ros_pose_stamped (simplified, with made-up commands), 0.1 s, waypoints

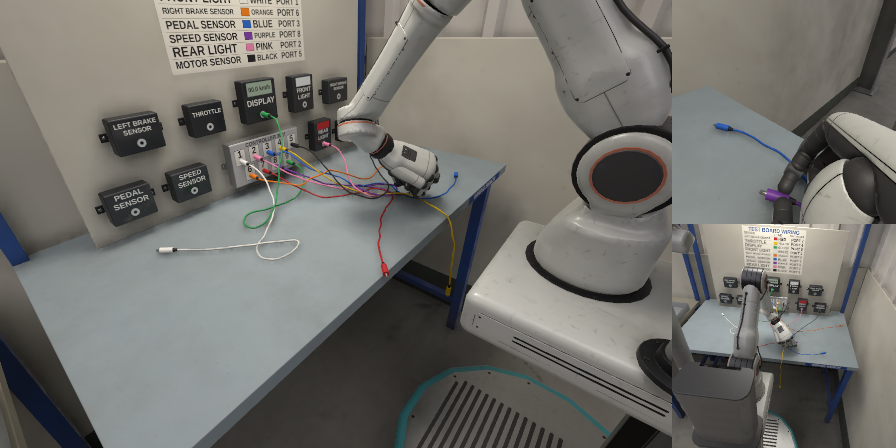R 482 -209 23, 19 -48 -86, -92 -39 1, 0, tips 23 50 155, 26 75 157, 10 64 88, -15 61 79, -31 60 72. Base. Camera 86 584 422, 57 -64 -52, -76 -65 -2
pose: {position: {x: 0.4820, y: -0.2092, z: 0.0232}, orientation: {x: 0.802, y: -0.533, z: 0.222, w: 0.152}}
gripper: {position: 0.0000}
thumb: {thumb_x: 0.0233, thumb_y: 0.0499, thumb_z: 0.1549}
index: {index_x: 0.0264, index_y: 0.0752, index_z: 0.1573}
middle: {middle_x: 0.0096, middle_y: 0.0641, middle_z: 0.0884}
ring: {ring_x: -0.0147, ring_y: 0.0605, ring_z: 0.0793}
little: {little_x: -0.0314, little_y: 0.0598, little_z: 0.0719}
base: {forward: 0.0000, left: 0.0000, turn_left: 0.000}

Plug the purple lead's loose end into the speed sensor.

pose: {position: {x: 0.4822, y: -0.1827, z: 0.0235}, orientation: {x: 0.797, y: -0.542, z: 0.218, w: 0.155}}
thumb: {thumb_x: 0.0269, thumb_y: 0.0702, thumb_z: 0.1449}
index: {index_x: 0.0302, index_y: 0.0557, index_z: 0.1446}
middle: {middle_x: 0.0096, middle_y: 0.0638, middle_z: 0.0889}
ring: {ring_x: -0.0143, ring_y: 0.0603, ring_z: 0.0796}
little: {little_x: -0.0302, little_y: 0.0588, little_z: 0.0733}
base: {forward: 0.0000, left: 0.0001, turn_left: 0.000}
